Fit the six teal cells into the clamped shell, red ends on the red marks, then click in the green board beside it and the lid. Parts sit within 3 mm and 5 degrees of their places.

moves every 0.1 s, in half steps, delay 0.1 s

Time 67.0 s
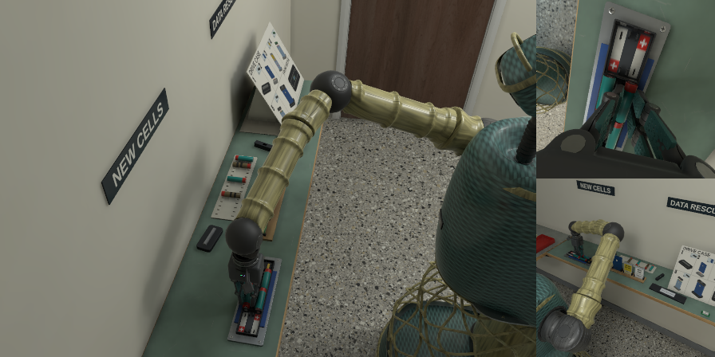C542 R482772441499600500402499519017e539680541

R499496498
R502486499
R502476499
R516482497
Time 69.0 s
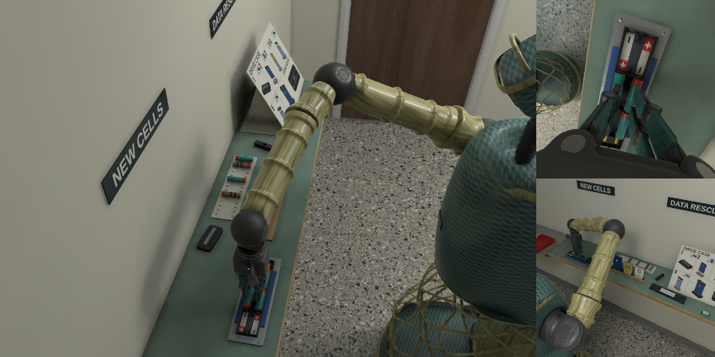C542 R485762444500600500403500524025e542672547

R485488597499536498500
R486494599500538500500e519478570
R487500601502536499500e519484570
R486500599502536499500e519486566
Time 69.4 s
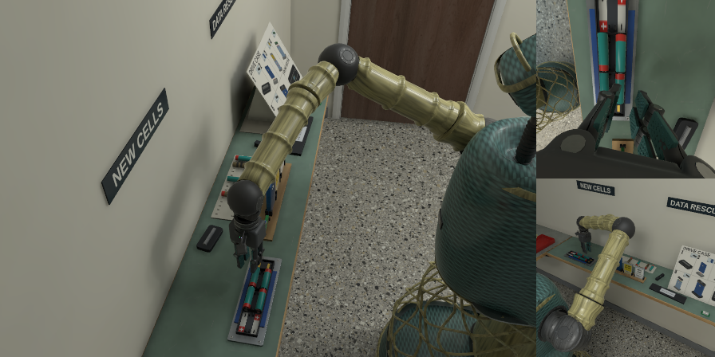C542 R482759463499600500412500547026e546668559

R485500597500538500500
R488500598500538500500
R486500599502536499500e525488559
R484500600502536499500e523494560
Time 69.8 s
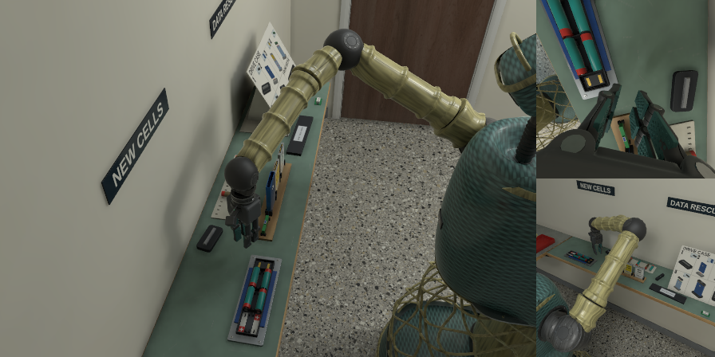C542 R479759485499600500428500570026e551664574

R484502600500536500500e526492556
R486500599500536500500e527492554
R488498598502536499500e527492549
R488498598502538499500e526494547
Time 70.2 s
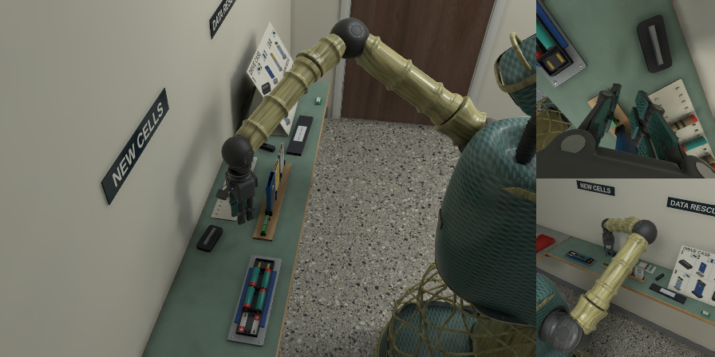C542 R476759507499600499451500587026e556663587

R486500599502538499500e525496546
R486500599500536500500e525496544
R486500599500536500500e525498541
R485500597502536499500e525500539
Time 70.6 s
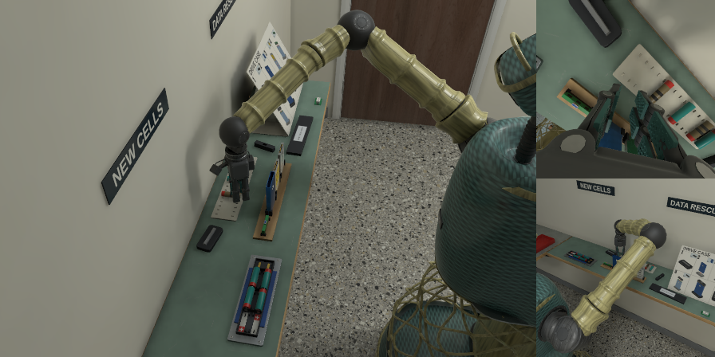C542 R472759529500600499477500597026e562662598

R486500599502536499500e524502537
R487502596502536499500e523502536
R488512585500532500500e516506530
R489522571501528502500e509510524
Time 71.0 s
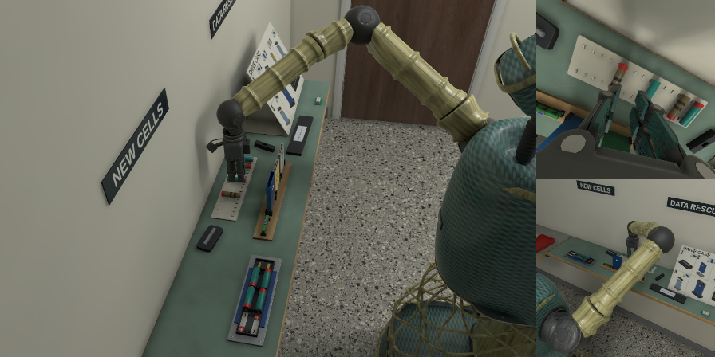C542 R469759551500600500505500600026e567662606

R493530543503516501500
R498532514502506499500
R500520500
hold
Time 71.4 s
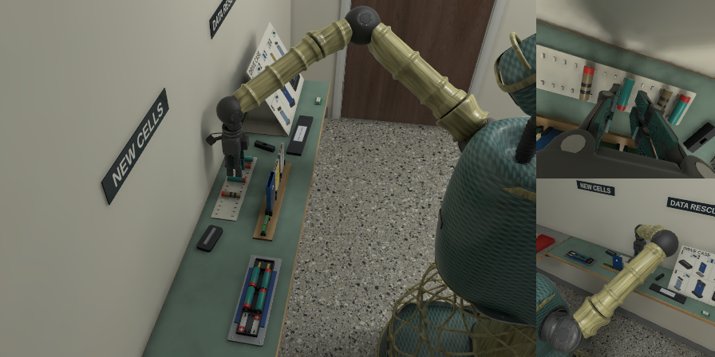C542 R467765561500600500519500598026e568665610

hold
hold
hold
R500508500
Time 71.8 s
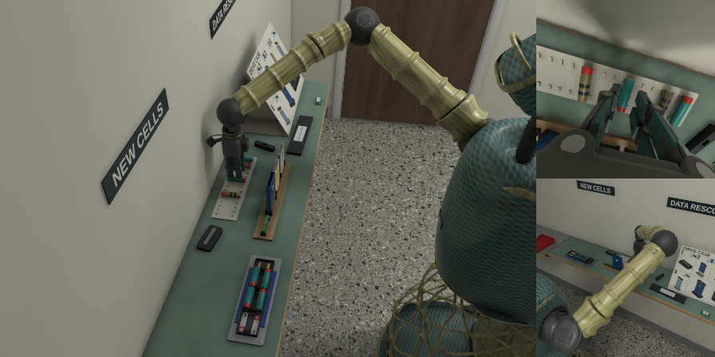C542 R467766561500600500519500598026e568665610

R502516499
R500524500500502500500
R499526498
R499522498
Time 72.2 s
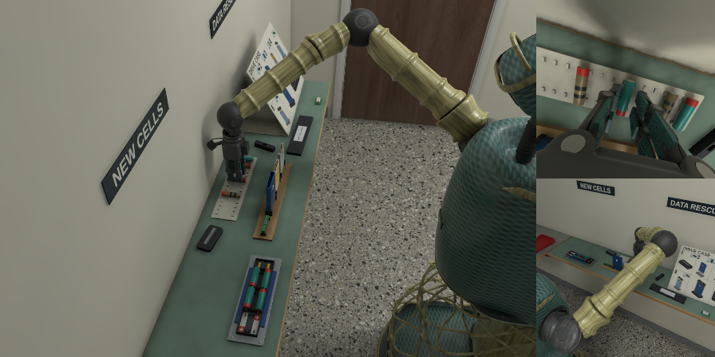C542 R467770561500600500520500598026e567666609

R502518499
hold
R500502500
hold
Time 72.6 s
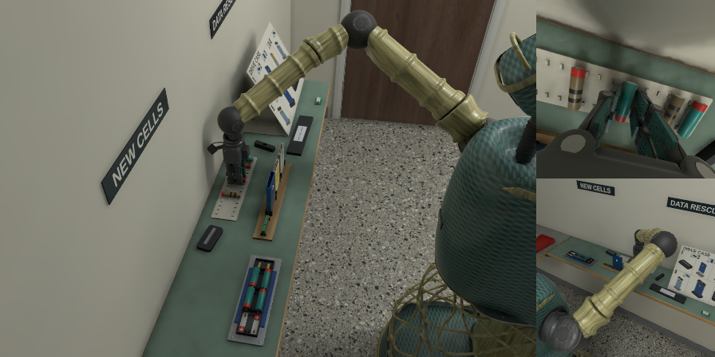C542 R467773561500600500520500598026e566667609

R499500498500500500482
hold
hold
hold
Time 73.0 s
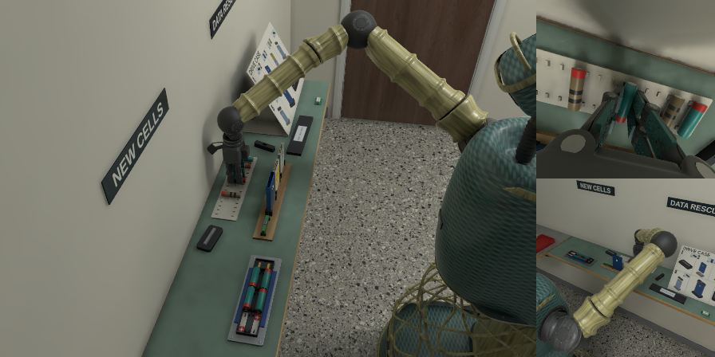C542 R467773561500600500520500598017e565667609

R500492500e503502507
R500478500
R501458493500498500500
R504436480500494500500
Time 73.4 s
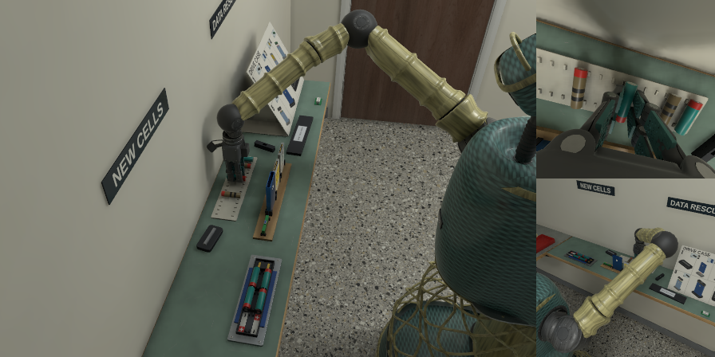C542 R467770561500600500520500598017e566667610

R506436455501486502500e510474489
R510458425499476503500
R510482403498468501500
R513494395498466501500e478496462
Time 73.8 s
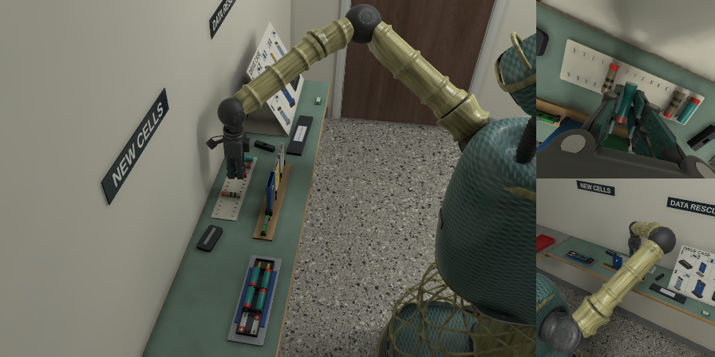C542 R469759549499600500506500600017e568662607

R515498394498466501500e477502464
R514500397496466502500e476502463
R513500395496466502500e475502459
R513500395499466503500e474504457
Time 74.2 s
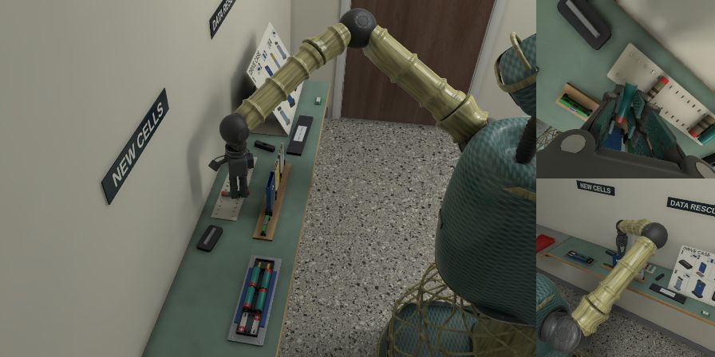C542 R472759526498600498479502598017e563661598

R513500395499466503500e474506453
R514500397496466502500e476506452
R514500397496466502500e473508451
R513498395497466503500e472510449
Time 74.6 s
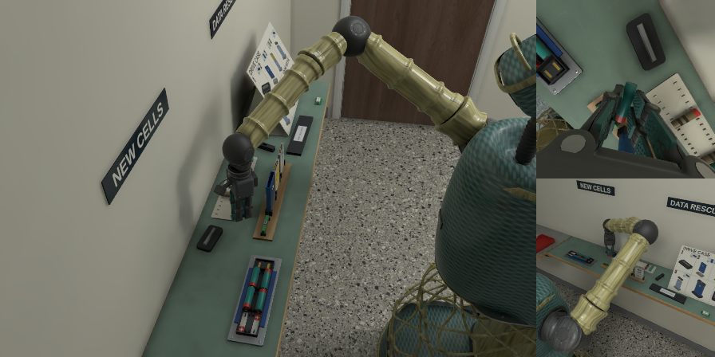C542 R475759503497600497454502589017e557662587

R513500395499466503500e473512446
R513500395498466501500e473514442
R513500395496466502500e475514441
R514498397497466503500e477514440
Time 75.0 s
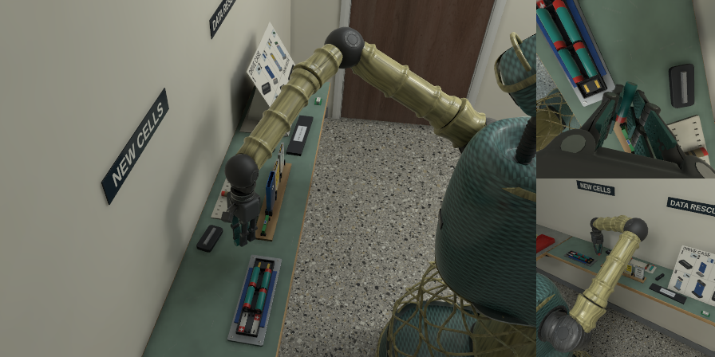C542 R479759476497600495430502572017e549665570

R514498397497468503500e478516438
R513498395497468503500e477518436
R513500395498466501500e478522433
R514500397498466501500e481522430
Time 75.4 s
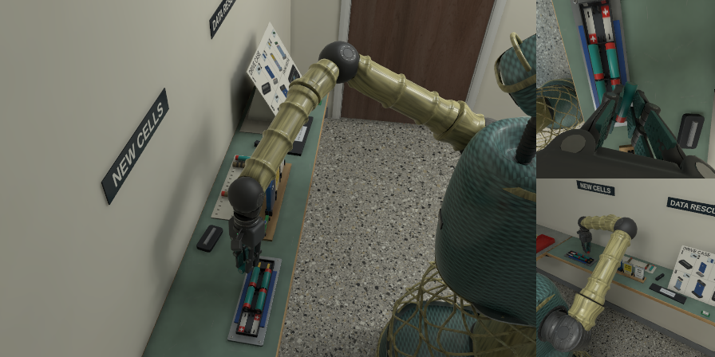C542 R482759456497600493416501554017e546668560

R516502396497466503500e483524429
R516500396497466503500e484524428
R513506404497468503500e488526431
R510518416496472502500e489530437
